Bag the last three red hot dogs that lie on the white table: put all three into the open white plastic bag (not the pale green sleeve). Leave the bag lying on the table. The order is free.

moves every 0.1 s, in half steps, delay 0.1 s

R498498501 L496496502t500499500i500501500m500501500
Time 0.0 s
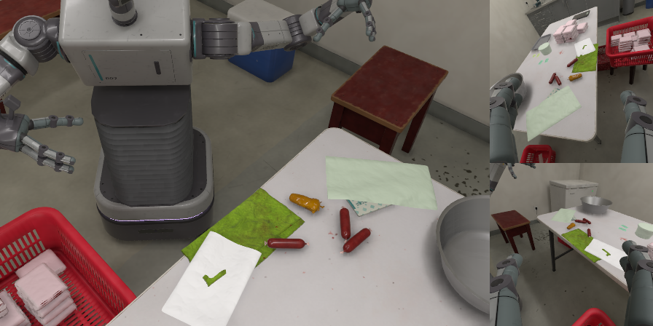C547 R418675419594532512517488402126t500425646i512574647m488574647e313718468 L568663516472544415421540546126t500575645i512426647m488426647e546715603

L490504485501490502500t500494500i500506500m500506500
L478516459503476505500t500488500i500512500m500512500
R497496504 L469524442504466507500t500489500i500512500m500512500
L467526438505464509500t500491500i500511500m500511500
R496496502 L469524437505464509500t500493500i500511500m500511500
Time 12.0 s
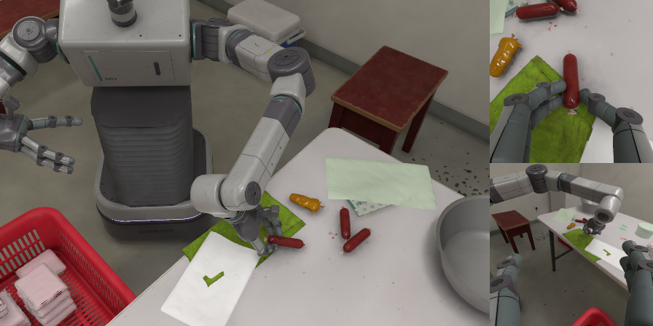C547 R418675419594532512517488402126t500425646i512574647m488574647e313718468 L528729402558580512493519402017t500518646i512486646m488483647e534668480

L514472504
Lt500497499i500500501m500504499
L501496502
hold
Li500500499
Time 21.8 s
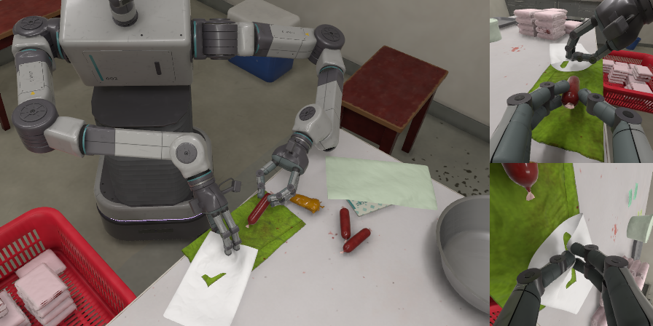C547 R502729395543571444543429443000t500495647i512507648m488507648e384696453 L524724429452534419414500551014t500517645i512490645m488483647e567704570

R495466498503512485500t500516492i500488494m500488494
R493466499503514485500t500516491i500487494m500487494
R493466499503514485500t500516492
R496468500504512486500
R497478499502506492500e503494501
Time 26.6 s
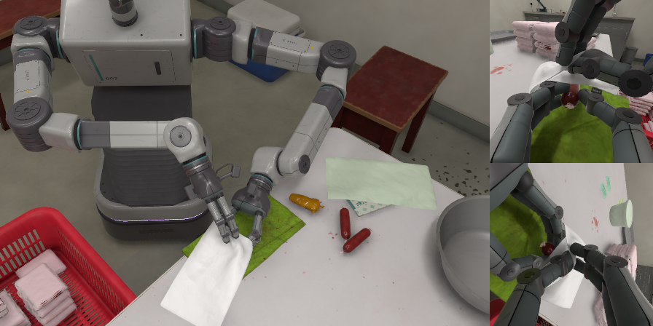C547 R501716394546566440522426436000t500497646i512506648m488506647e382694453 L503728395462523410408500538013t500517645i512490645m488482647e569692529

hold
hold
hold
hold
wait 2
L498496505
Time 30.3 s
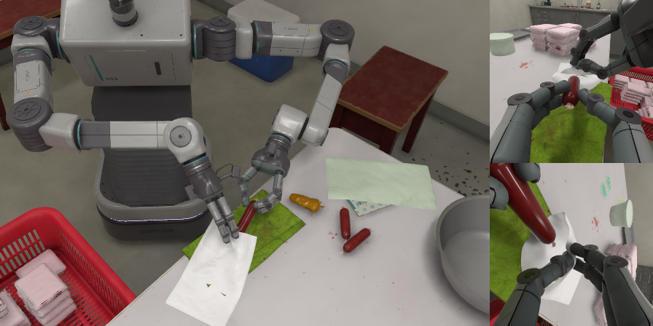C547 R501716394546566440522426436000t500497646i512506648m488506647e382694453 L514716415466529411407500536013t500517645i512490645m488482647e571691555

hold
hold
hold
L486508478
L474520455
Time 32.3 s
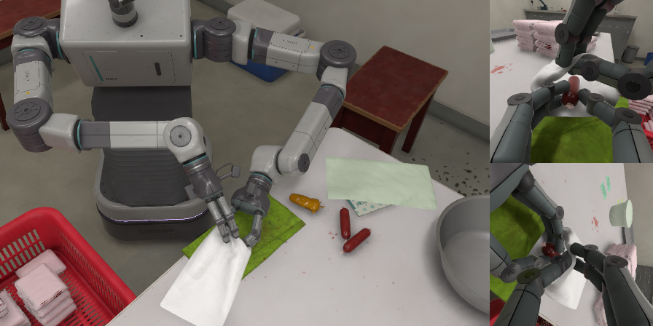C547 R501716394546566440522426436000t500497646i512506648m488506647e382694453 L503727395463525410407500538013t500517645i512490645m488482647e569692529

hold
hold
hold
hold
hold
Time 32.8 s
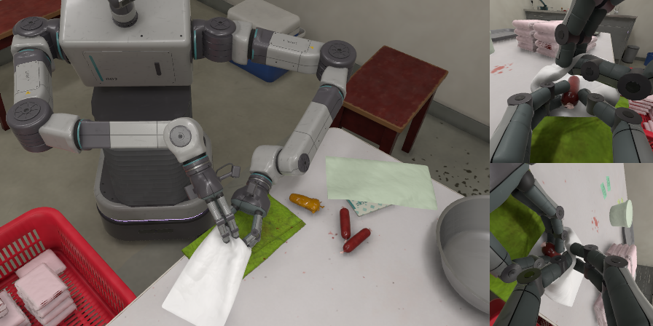C547 R501716394546566440522426436000t500497646i512506648m488506647e382694453 L503727395463524410407500538013t500517645i512490645m488482647e570692529

L492492498497500499500
L485490492
L482494487
L483498486t500492497i500502499
L489502492t500495498i500499500m500506498
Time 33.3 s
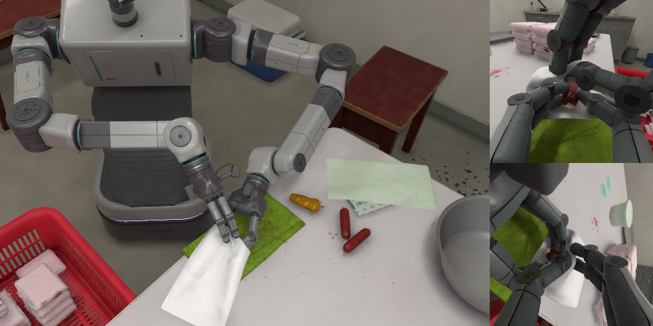C547 R501716394546566440522426436000t500497646i512506648m488506647e382694453 L500726392463524410407500538013t500517645i512490645m488482647e569693525

L495506498t500501500i500493501m500500499
L496504502t500505500i500489501m500497499
L497502504t500506500i500489501m500497499
L498500505t500505500i500494501m500497500
L498500505t500504500m500497500
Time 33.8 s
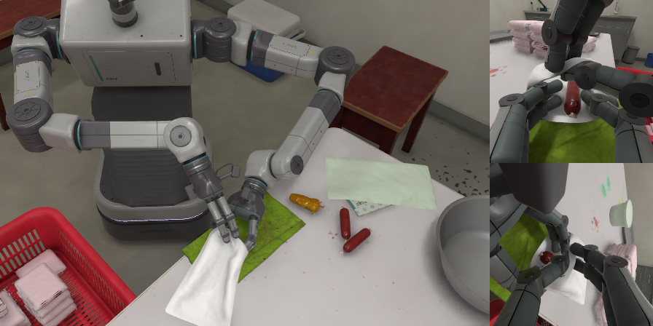C547 R501716395546566440522426436000t500497646i512506648m488506647e382694453 L500728392463524410407500538025t500521645i512480646m488480646e568694525

Li500499500
hold
Lt500500501i500499500m500499501
Lt500498500i500502500m500501500
L498496505t500495499i500505499m500504499
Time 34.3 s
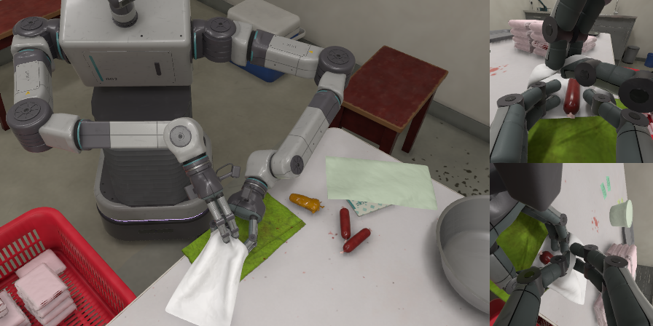C547 R501716394546566440522426436000t500497646i512506648m488506647e382694453 L500728392463524410407500538028t500524646i512479647m488478647e569695525

L505492518t500492497i500507498m500507498
L511490533502498499500t500495498i500505499m500504499
L516488542504498498500t500498500i500502500
L517488545504498498500t500505502i500494501m500495501
L524484553508498498500
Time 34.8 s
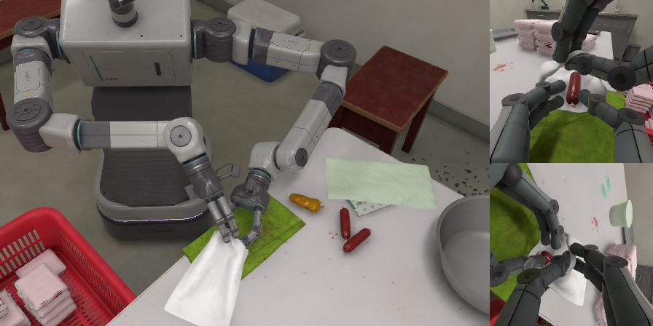C547 R501715395546566440522426436000t500497646i512506648m488506647e382694453 L504727400465526410407500536018t500518644i512484646m488482645e571692534

L529482559512496496500t500505501i500494501m500495501
L541476560514494492500t500508501i500492501m500493501
L550474555518492491500
L567468544523492488500
L580464534527492483500i500498500
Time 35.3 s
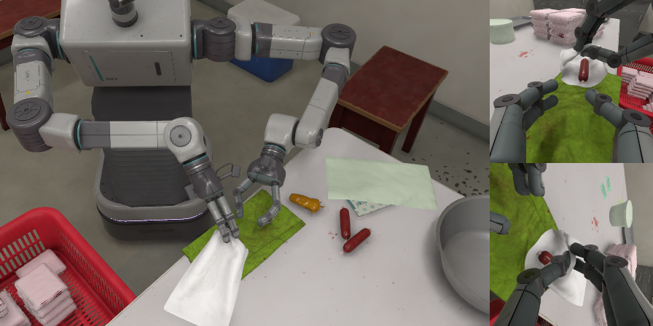C547 R501715395546566440522426436000t500497646i512506648m488506647e382694453 L516722413472539412405502531036t500527646i512474647m488474647e572690549

L587462531529490482500
L590462529527488483500
L593470529526490481500
L592480532526490481500
L590496531524490485500
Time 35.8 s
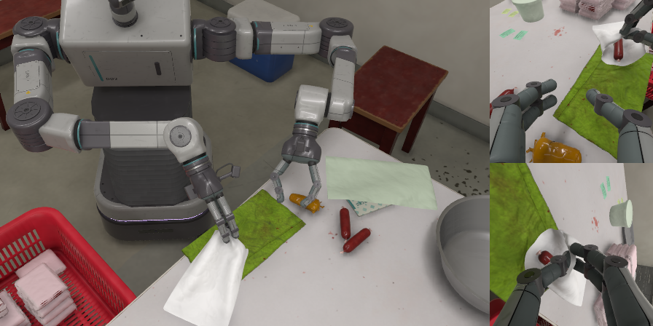C547 R501716395546566440522426436000t500497646i512506648m488506647e382694453 L543715422489565425404511524038t500528646i512473647m488473647e571689558

L587506531518492488500
L585512531517494489500
L585514531518492488500e503504501
L582516531518492488500e503506496
L579516528517494489500e503504496
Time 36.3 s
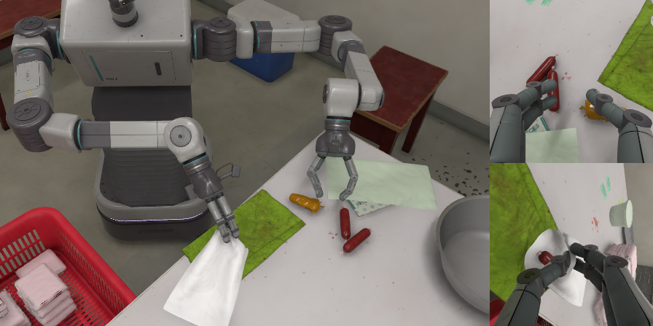C547 R501716395546566440522426436000t500497646i512506648m488506647e382694452 L564718430500576435404517520038t500528646i512473647m488473647e571689561

L550508521510496493500
hold
L499496503
hold
hold
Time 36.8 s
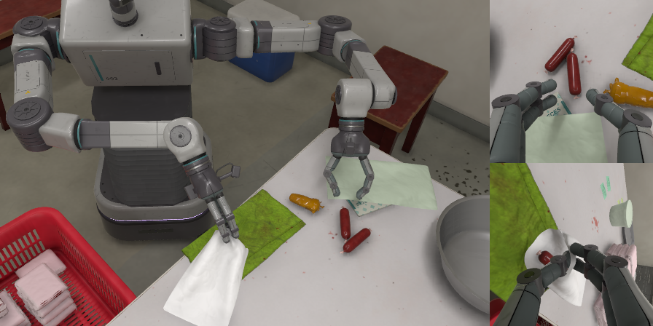C547 R501716395546566440522426436000t500497646i512506648m488506647e382694453 L573721433505580440404520519038t500528646i512473647m488473647e571690561

hold
L498518488t500498500i500501500m500501500
L497538474503500501500
L497546474
L499536480i500501500
L498528488
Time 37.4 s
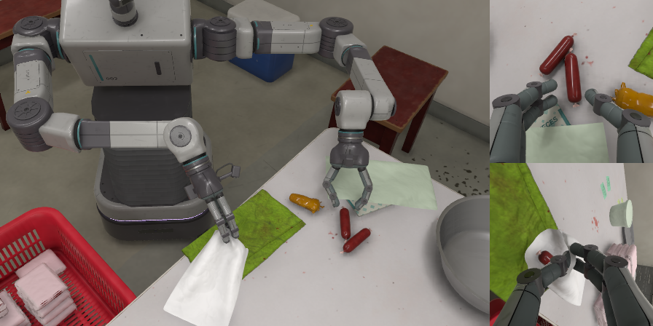C547 R501716394546566440522426436000t500497646i512506648m488506647e382694453 L573729428504581441404519519035t500526646i512474647m488474647e571689557

L496524488
L497512495
hold
hold
L497498504t500497500i500503500m500503500
L497498504497498499500t500494500i500506500m500505500
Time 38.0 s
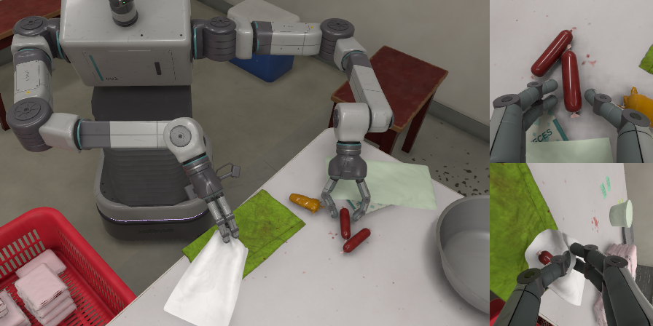C547 R501716395546566440522426436000t500497646i512506648m488506647e382694453 L573733426504581441404519519035t500526646i512474647m488474647e571689555

Lm500505500
Lt500494500i500506500m500505500
L496498502t500494500i500506500m500505500
Lt500494500i500506500m500505500
Lt500499500i500501500m500501500
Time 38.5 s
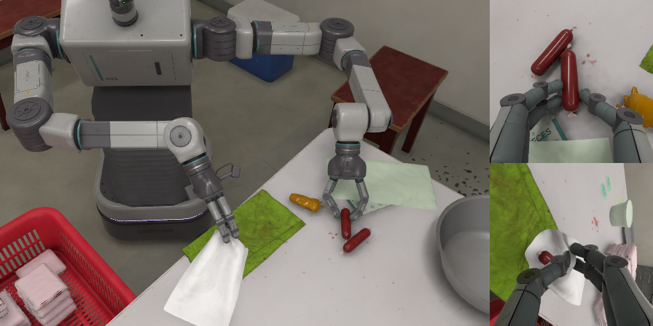C547 R501716394546566440522426436000t500497646i512506648m488506647e382694453 L573734426505580440404520518020t500518646i512482647m488480647e571690556

Lt500496498i500503499m500503499
Lt500495497i500504498m500504498
L498496501t500494498i500505498m500505498
Lt500495499
Lt500496499i500504499m500504499
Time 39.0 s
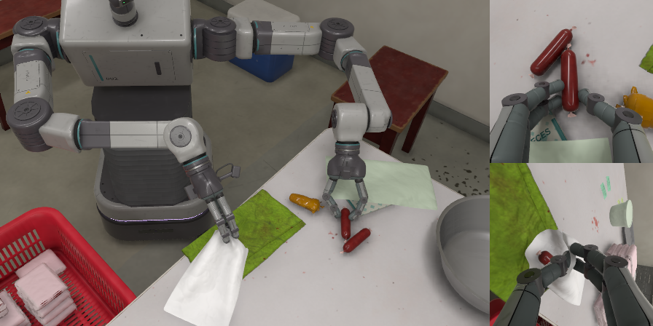C547 R501716394546566440522426436000t500497646i512506648m488506647e382694453 L573734426505580440404520518018t500517645i512483647m488481646e571690556

hold
hold
L498478501502502499500
L498460501
L497450490
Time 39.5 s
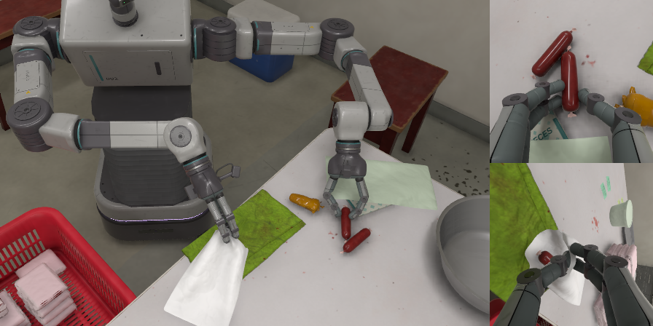C547 R501716394546566440522426436000t500497646i512506648m488506647e382694453 L573731426505580441404520519017t500517646i512484646m488481647e571689556

L497452481
L497466486
hold
hold
hold
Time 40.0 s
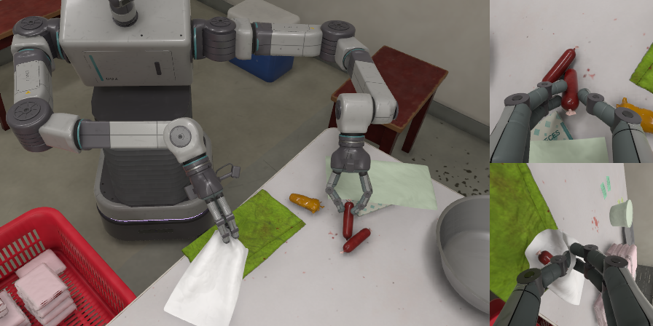C547 R501716394546566440522426436000t500497646i512506648m488506647e382694453 L573724424505581441404520519016t500517646i512487646m488481647e572689552

L482474501491504505500
L465456503485506510500t500496499
L448454505480508513500
L434466504476510515500
L420486502475510516500m500505499
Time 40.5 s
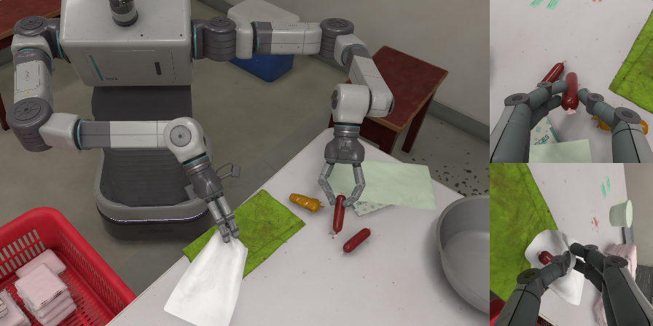C547 R501715395546566440522426436000t500497646i512506648m488506647e382694453 L564717424496573432404515522016t500517646i512487646m488481647e571689556

L411500503475510516500e499510523
L404504504473512517500e498514522
L403504502473512517500
L400504504474512519500
L403506505474510519500
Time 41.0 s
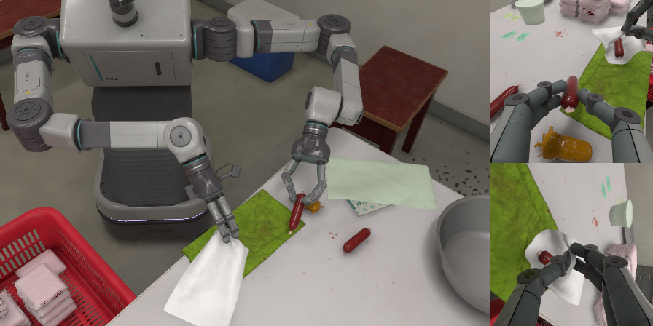C547 R501715395546566440522426436000t500497646i512506648m488506647e382694453 L538717424477551417405505530016t500516646i512487646m488481647e570691565

L402508503474510519500
L408506502475510516500
L442502502482508509500
L478496501
hold
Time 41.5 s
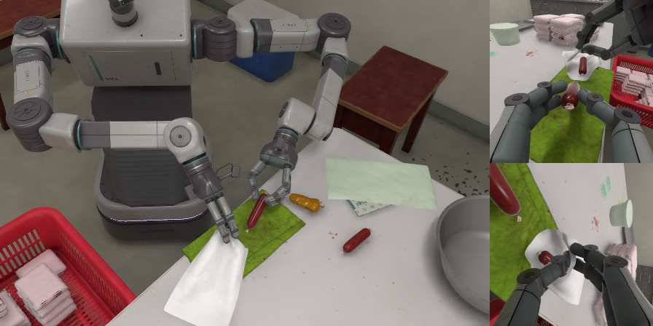C547 R501716394546566440522426436000t500497646i512506648m488506647e382694453 L520719424467534412406500535016t500516646i512487646m488481647e570691565

hold
hold
L496496502
L496498502
L494498501
hold
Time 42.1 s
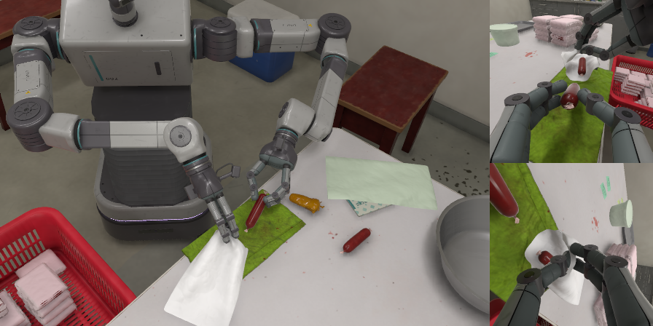C547 R501716395546566440522426436000t500497646i512506648m488506647e382694453 L520719424467534412407500536016t500516646i512487646m488481647e570691565

hold
hold
R501498502498500501500 L491484480498498501500
R504502500 L483474459498496501500
R506504499 L474478443498496501500
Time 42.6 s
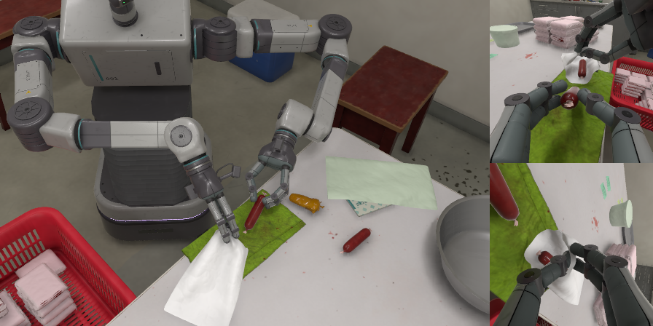C547 R502716394545565439522426437000t500497646i512506648m488506647e383694453 L518717419467533411406500535016t500516646i512487646m488481647e571691559

R504504498500498500500 L472492440496498502500
L471508441495500503500
R498498501 L473522446494500501500
L474528455
L477530465496500500500e496498441
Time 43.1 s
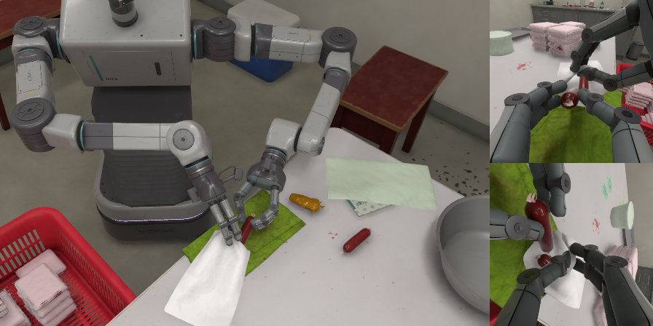C547 R503717394546566440523426437000t500497646i512506648m488506647e384695453 L511720404467529410406500534016t500516646i512487646m488481647e571691541

L481530476496500502500
L483526486496500502500
L489516497498500501500
L494504501
hold
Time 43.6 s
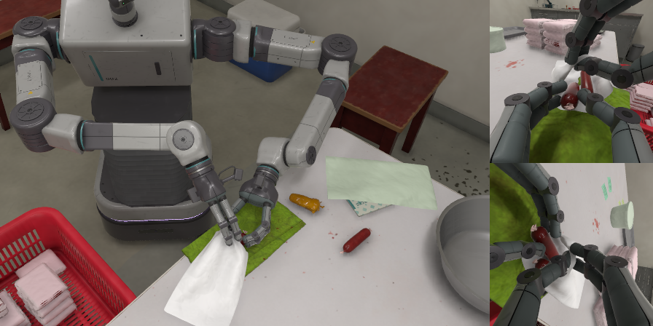C547 R503717394546565440523426437000t500497646i512506648m488506647e384695453 L508726400467526409406499535016t500516646i512487646m488481647e571691535

hold
L487504500499500498500
L479510495
L477506487
L482500480
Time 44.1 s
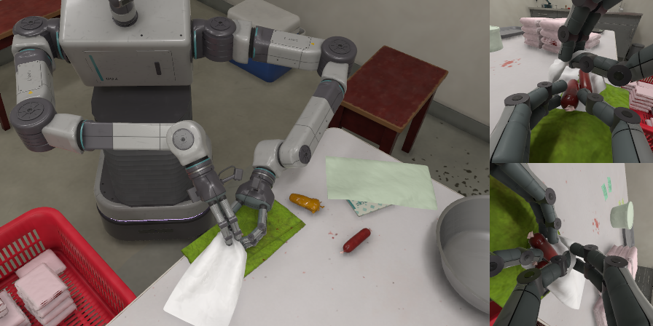C547 R503717394546565440523426437000t500497646i512506648m488506647e384695453 L506728399467526409406500535016t500516646i512487646m488481647e570692534

L482498475
L482498475
L482496475
L487496480
L492496489
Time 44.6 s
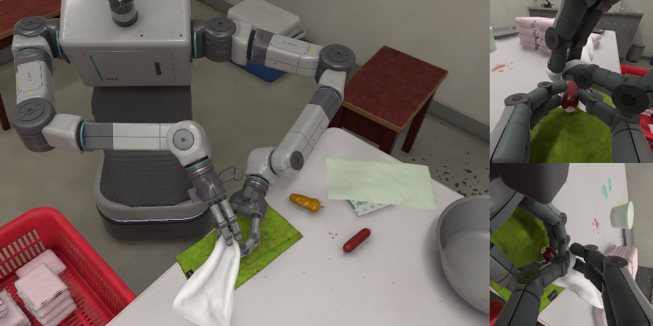C547 R503717394546565440523426437000t500497646i512506648m488506647e384695453 L502728392467526409406500535015t500516646i512487646m488481647e569694526

hold
hold
hold
hold
hold
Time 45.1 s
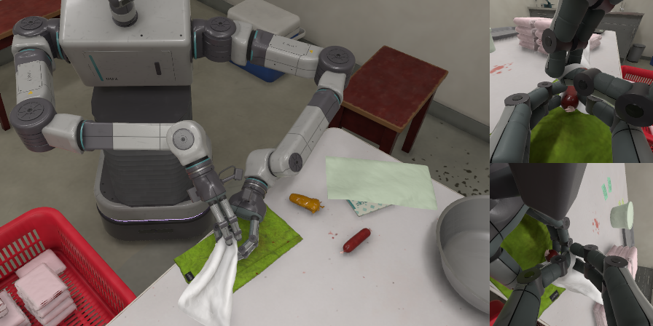C547 R503717394546565440523426437000t500497646i512506648m488506647e384695453 L502728391467526409406500535015t500516646i512487646m488481647e568694525

hold
L499498503
hold
hold
hold
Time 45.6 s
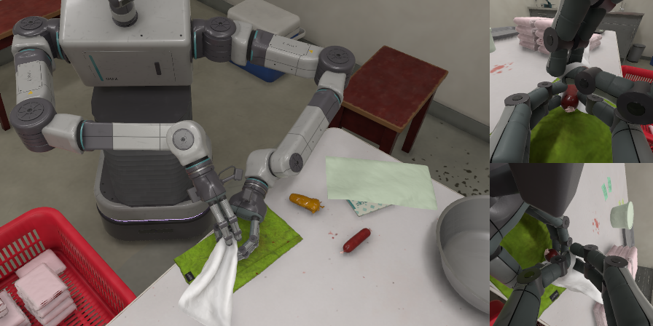C547 R503717394546565440523426437000t500497646i512506648m488506647e384695453 L502728391467526409406500535015t500516646i512487646m488481647e568694525

hold
L496504502
L497512504502502499500
L498516505504504498500
L499512507504502498500
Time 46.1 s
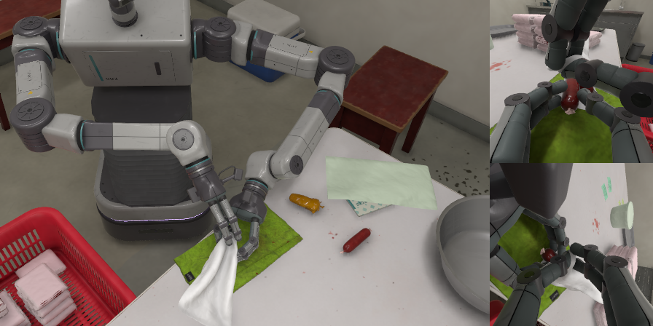C547 R503717394546565440523426437000t500497646i512506648m488506647e384695453 L502731392466527410406500535015t500516646i512487646m488481647e568694525

L505506513
L510500519502500499500
L513496525
L515496528t500495499
L515498528e505484518
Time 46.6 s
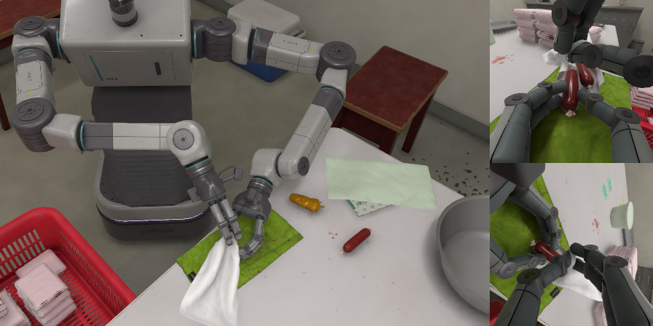C547 R503717394546565440523426437000t500497646i512506648m488506647e384695453 L506732397466529411407500536015t500516646i512487646m488481647e570692530

L514498526e503484514
L511496526e502492517
L511496524
L504496516t500496498i500501500m500506498
hold
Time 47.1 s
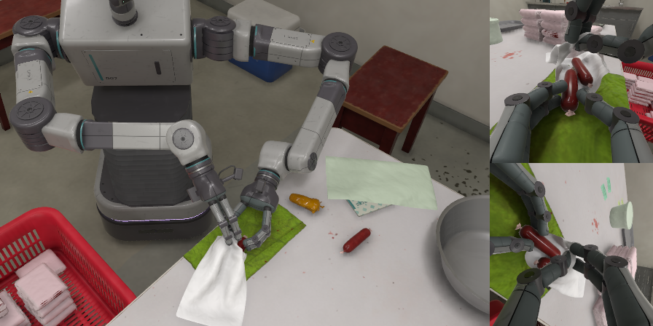C547 R503717394546565440523426437000t500497646i512506648m488506647e384694453 L510732402466529411407500536015t500515646i512487646m488480647e571690535

hold
hold
hold
hold
hold
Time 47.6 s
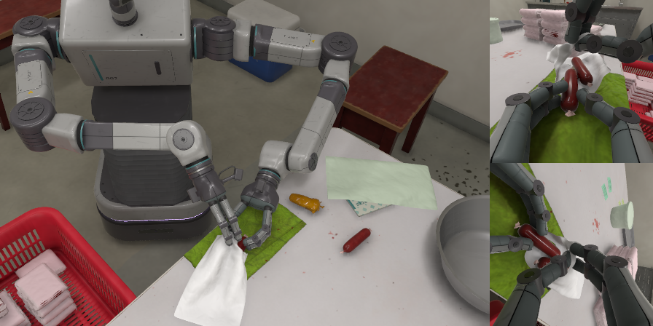C547 R503717394546565440523426437000t500497646i512506648m488506647e384694453 L509732402466529411407500536014t500515645i512488646m488480647e571690536

L495496503
hold
hold
hold
L495488503497498504500
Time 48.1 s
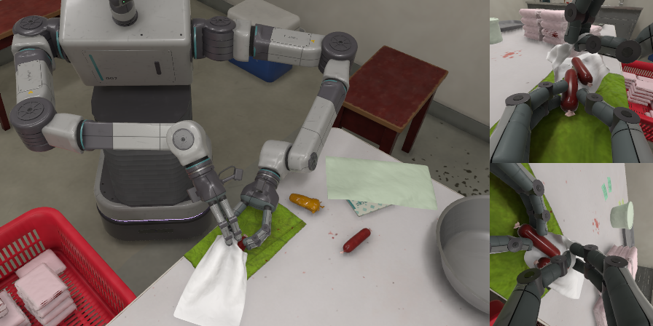C547 R503717394546565440523426437000t500497646i512506648m488506647e384694453 L509732402466529411407500536014t500515645i512488646m488480647e571690536

L493480504496496509500t500495498m500507498
L488484502497492511500i500501499
L489488497499486512500
L493490495501484511500i500501500
L491490491501482511500
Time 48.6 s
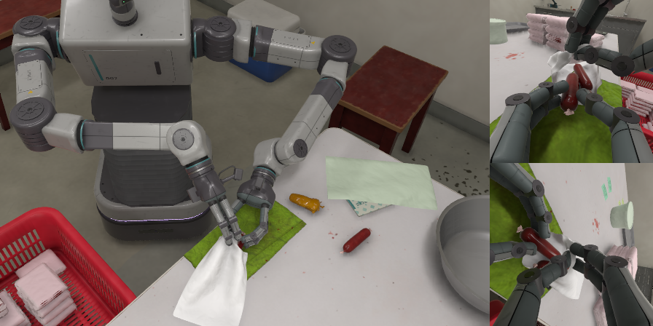C547 R503717394546565440523426437000t500497646i512506648m488506647e384694453 L508729402470525408405493529013t500515645i512489645m488480647e571693536

L485492485501476515500
L483494484501476515500t500494498
L489494492
Lt500495498
hold
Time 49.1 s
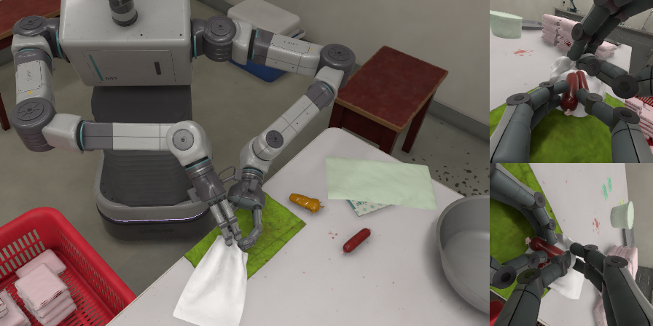C547 R503717394546566440523426437000t500497646i512506648m488506647e384694453 L506728398482524405402483515013t500515645i512489645m488480647e570696531

hold
hold
hold
L500496500
hold
